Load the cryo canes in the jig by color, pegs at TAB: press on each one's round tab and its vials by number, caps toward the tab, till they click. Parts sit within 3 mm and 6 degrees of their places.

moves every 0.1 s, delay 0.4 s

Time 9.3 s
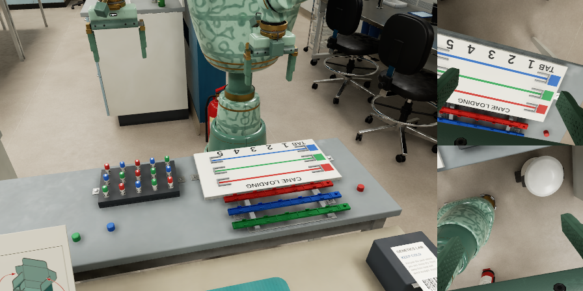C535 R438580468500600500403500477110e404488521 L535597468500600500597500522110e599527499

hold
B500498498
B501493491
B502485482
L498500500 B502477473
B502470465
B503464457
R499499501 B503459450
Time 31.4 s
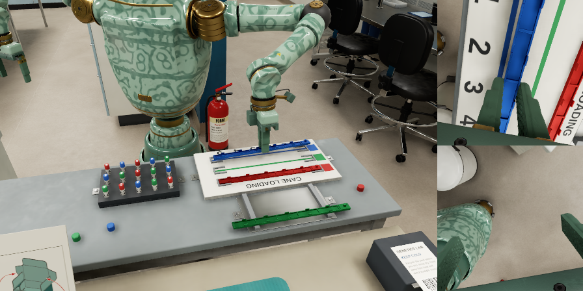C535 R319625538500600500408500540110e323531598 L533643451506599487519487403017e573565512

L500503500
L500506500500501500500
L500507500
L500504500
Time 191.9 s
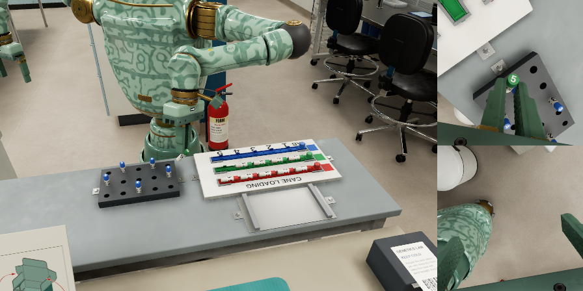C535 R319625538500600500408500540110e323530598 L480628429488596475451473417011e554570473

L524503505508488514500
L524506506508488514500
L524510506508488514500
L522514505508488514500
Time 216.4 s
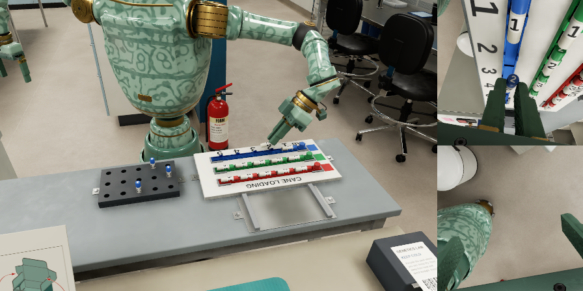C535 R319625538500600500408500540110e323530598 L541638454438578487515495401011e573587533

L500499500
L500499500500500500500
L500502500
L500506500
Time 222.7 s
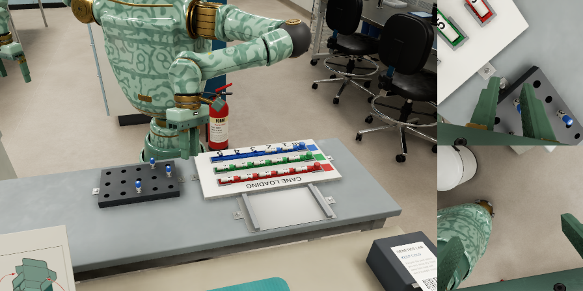C535 R319625538500600500408500540110e323530598 L478631425503594466433476430024e542565463

L466504486493512487500
L473504488492511487500
L479504491492511487500
L487504495494510489500
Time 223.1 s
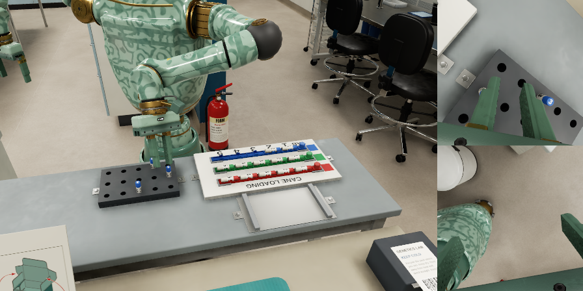C535 R319625538500600500408500540110e323530598 L461632418514588454418485445024e520564452

L493502497496507492500
L498500499497504496500
hold
L501500500500500500500
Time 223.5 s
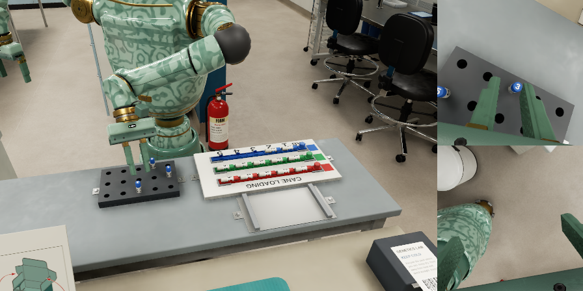C535 R319625538500600500408500540110e323530598 L451634413522578442408496461024e505565449

hold
hold
L500504501
L500509501
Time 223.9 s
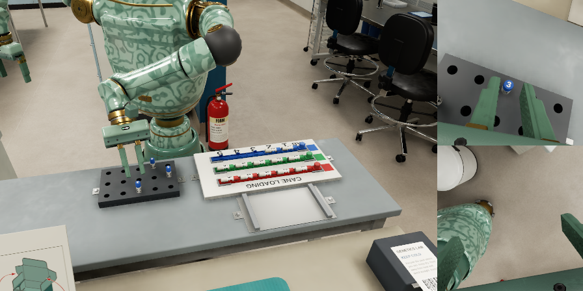C535 R319625538500600500408500540110e323531598 L449635413523575438406500465024e504565448

L501514500
L501516500
L500512500
L500508501
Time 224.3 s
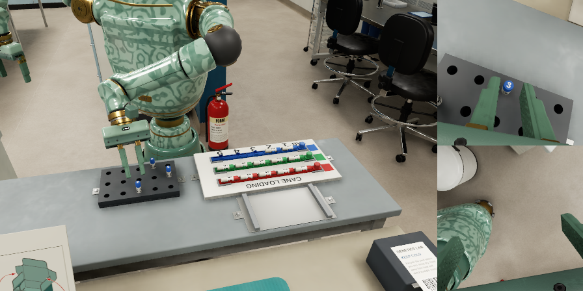C535 R319625538500600500408500540110e323531598 L449636413523575439406500465024e503566448

hold
hold
hold
L500500500500500500476
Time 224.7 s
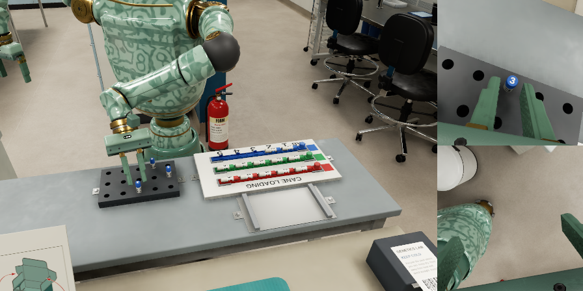C535 R319625538500600500408500540110e323531598 L450642412523575439406500465024e502570448

hold
hold
hold
L500496501
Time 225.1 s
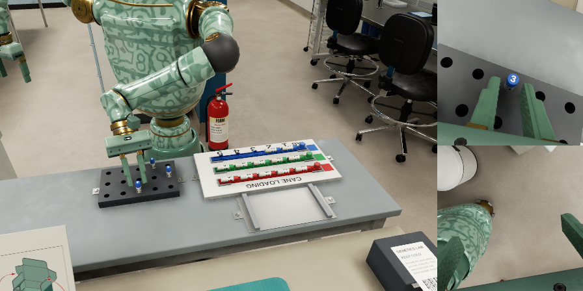C535 R319625538500600500408500540110e323531598 L450642412523575439406500465016e502570448

L500490501
L501480500501499502500
L501470500502497504500
L504470501504494507500
L508478503506490510500
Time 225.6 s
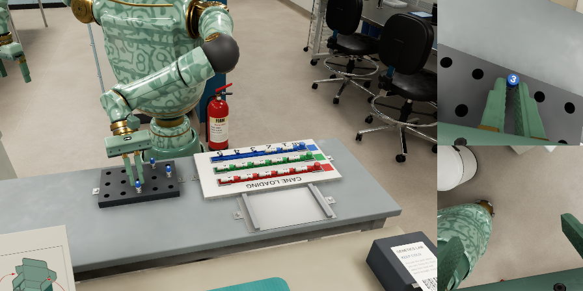C535 R319625538500600500408500540110e323531598 L449641413523575439406500465011e503569448

L514488507507488513500
L521494510507488514500
L528498513508488515500
L533500516508488514500
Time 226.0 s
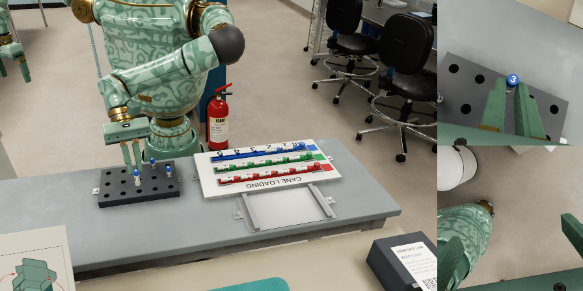C535 R319625538500600500408500540110e323531598 L450630413521580443409495459011e509563449

L535500518508488514500
L536499518508488514500
L537500518508487514500
L536500518508488514500
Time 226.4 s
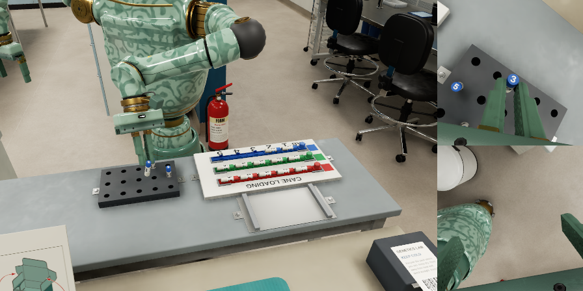C535 R319625538500600500408500540110e323531598 L460628417512589456420482443011e525563454

L536500518508488514500
L537500519508488514500
L536500519508488514500
L536500519508488514500
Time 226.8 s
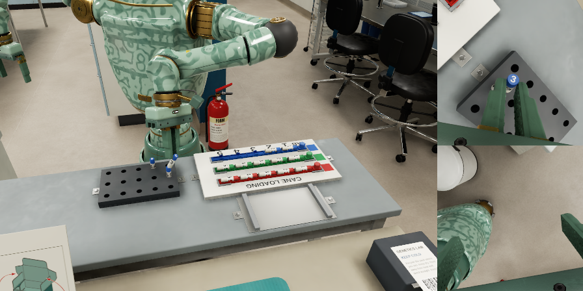C535 R319625538500600500408500540110e323531598 L475628424500594467436475427011e546566466

L536500518508488514500
L536500518508488514500
L536501518508488514500e519515551
L536503518508488514500e515517549
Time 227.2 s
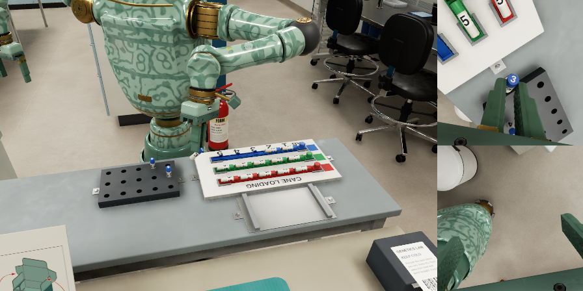C535 R319625538500600500408500540110e323531598 L490628432485596477456472415011e563571484

L536506518508488514500
L536510519508488514500
L535514519508488514500
L533516518508488514500
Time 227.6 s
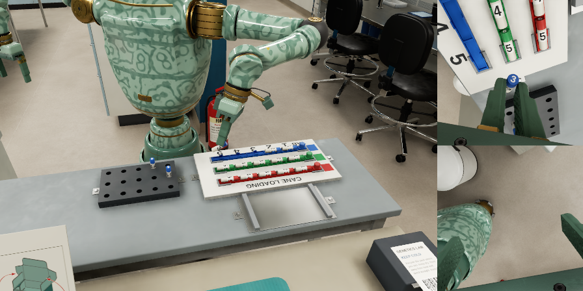C535 R319625538500600500408500540110e323531598 L506628440468593483477476406011e572577506

L529516515508488514500e499512528
L524515512508488514500
L516512508507489512500
L510509505506492510500
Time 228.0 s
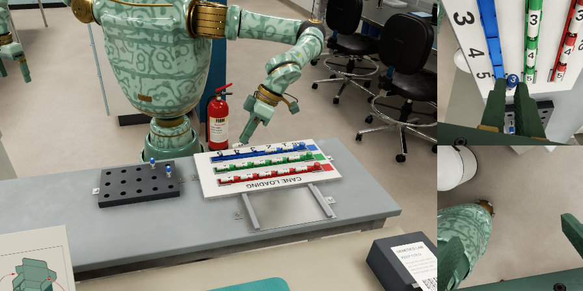C535 R319625538500600500408500540110e323531598 L521633447451586487499484401011e574582523

L504504503503495506500
hold
L500500501
hold
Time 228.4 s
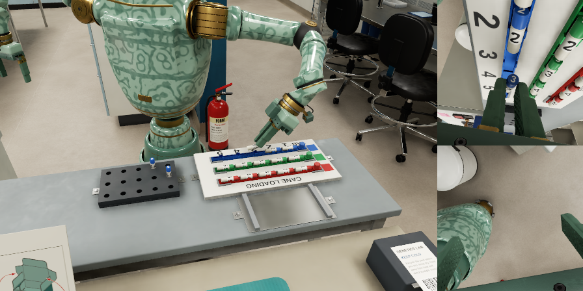C535 R319625538500600500408500540110e323531598 L530639451438577487517497402011e574585530

L500500500501500500500
hold
hold
L501504500
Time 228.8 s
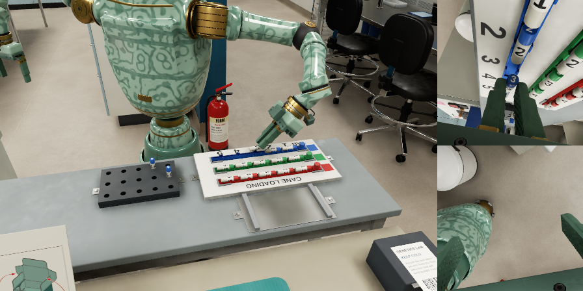C535 R319625538500600500408500540110e323531598 L530640452435575486520499402011e573586531

L501508500
L500509500
L500506500
L498504500
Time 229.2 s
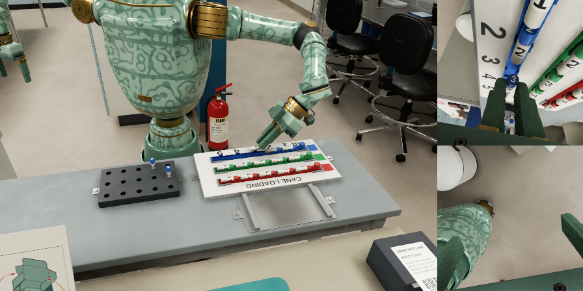C535 R319625538500600500408500540110e323531598 L530640452435575487520500402011e574585530

L496503500
L497503500
L499503500
hold
